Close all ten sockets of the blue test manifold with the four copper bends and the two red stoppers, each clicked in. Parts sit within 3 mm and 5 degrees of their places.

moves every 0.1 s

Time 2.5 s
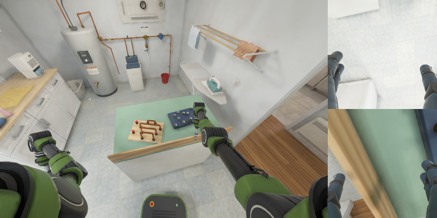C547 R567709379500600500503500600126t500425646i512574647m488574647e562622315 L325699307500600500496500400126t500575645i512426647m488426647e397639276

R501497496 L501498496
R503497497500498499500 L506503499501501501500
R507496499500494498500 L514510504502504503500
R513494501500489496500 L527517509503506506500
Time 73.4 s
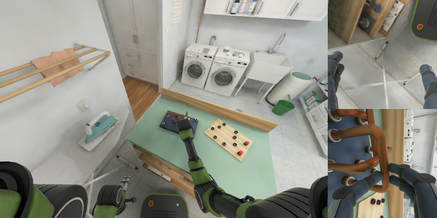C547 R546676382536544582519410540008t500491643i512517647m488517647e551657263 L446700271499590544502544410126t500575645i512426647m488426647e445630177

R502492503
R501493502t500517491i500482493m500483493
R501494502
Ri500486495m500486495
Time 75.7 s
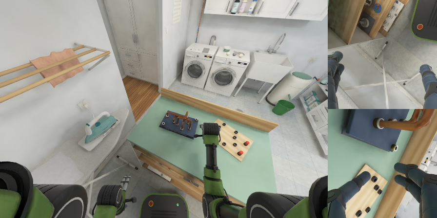C547 R576679360512569572480431569040t500471645i512528647m488528647e557659252 L446700271499590544502544410126t500575645i512426647m488426647e445630176

R550511480486483493500
R549511480485483493500
R549510479485483493500
R548508479485483493500
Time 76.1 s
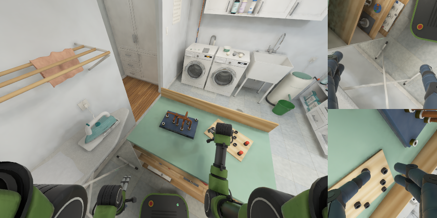C547 R593683353503579561461445574040t500471645i512528647m488528647e560659254 L446700270499590544502544410126t500575645i512426647m488426647e445630176

R548506479485483494500
R547504480484483494500
R547504479483484494500
R546502479483484494500
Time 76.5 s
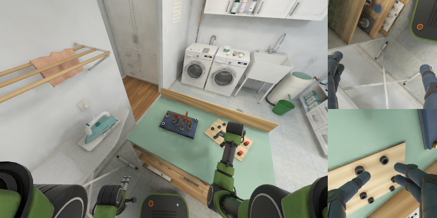C547 R608686346498589546443461572040t500471645i512528647m488528647e564658259 L445700270499590544502544410126t500575645i512426647m488426647e445630176

R545501479483484495500
R544500479483484495500
R544499479483485495500
R544499479483485495500
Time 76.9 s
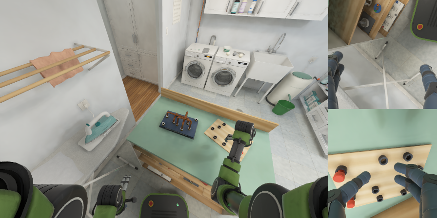C547 R623686339496596528428478566040t500471645i512528647m488528647e570656265 L445700270499590544502544410126t500575645i512426647m488426647e445630176

R543498479483485495500
R541498480483485495500
R538498481484486495500
R531498485487489496500
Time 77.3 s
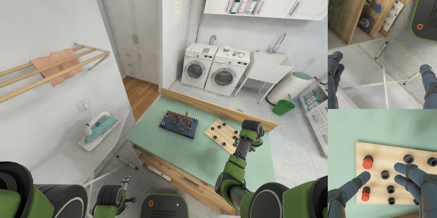C547 R636686332497599511418492557040t500471645i512528647m488528647e576653269 L445700270499590544502544410126t500575645i512426647m488426647e445630176

R523498488491492497500
R513499493
R505499496497498499500
R501499498
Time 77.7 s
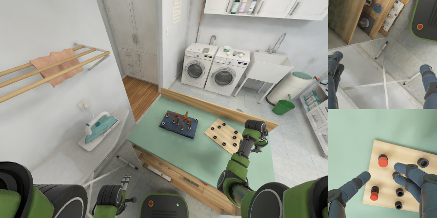C547 R644686328500600500413500550040t500471645i512528647m488528647e578652271 L445700270499590544502544410126t500575645i512426647m488426647e445630176

hold
hold
R499509500
R499520500501500500500
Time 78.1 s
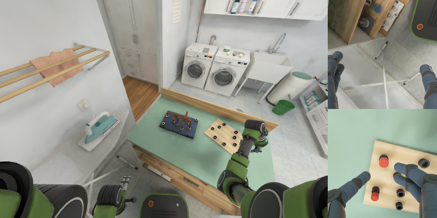C547 R644686328500600499413500550040t500471645i512528647m488528647e578652271 L445700270499590544502544410126t500575645i512426647m488426647e445630176

R498530500
R499534500501500499500
R499531500
R499525500
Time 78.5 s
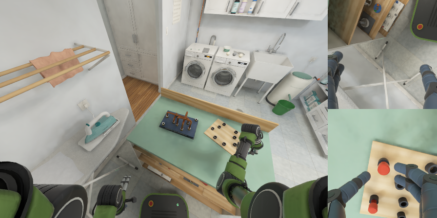C547 R644697329500600500413500550040t500471645i512528647m488528647e577653269 L445700270499590544502544410126t500575645i512426647m488426647e445630176

R499515500
hold
hold
hold
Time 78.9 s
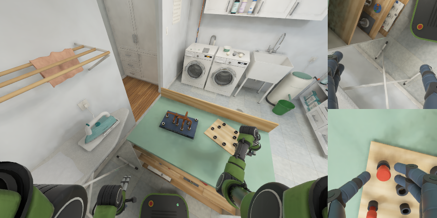C547 R644701329500600500413500550040t500471645i512528647m488528647e576653269 L445700270499590544502544410126t500575645i512426647m488426647e445630176

R499499499
hold
Rt500505500i500494500m500495500
hold
Rt500505500i500494500m500495500
Rt500505500i500494500m500495500
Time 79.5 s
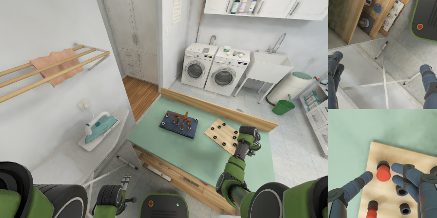C547 R643701329500600500413500550031t500475645i512523647m488523647e576653269 L445700270499590544502544410126t500575645i512426647m488426647e445630176

Rt500505500i500494500m500495500
Rt500505500i500494500m500495500
Rt500505500i500494500m500495500
Rt500505500i500494500m500495500
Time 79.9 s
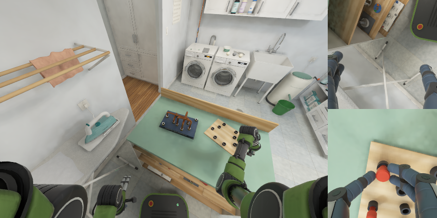C547 R643701329500600500413500550020t500481645i512517647m488518647e576653269 L445700270499590544502544410126t500575645i512426647m488426647e445630176

Rt500500501i500499499m500495500
Rt500499500m500495500
Rt500508497i500492497m500495498
Rt500523489i500482493m500486493
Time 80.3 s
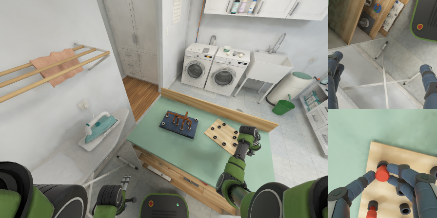C547 R643701329500600500413500550017t500481646i512515646m488515647e576653269 L445700270499590544502544410126t500575645i512426647m488426647e445630176

Rt500529485i500478491m500481491
Rm500481491
R499494499t500525487i500478490
R500486499t500524488
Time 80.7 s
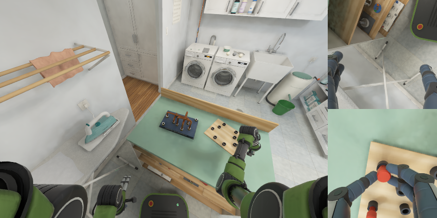C547 R643700329500600500413500550013t500485644i512515646m488514646e576653269 L445700270499590544502544410126t500575645i512426647m488426647e445630176

R498475502500499500500
R494466506500497500500
R485465517500493500500
R474470530500488500500
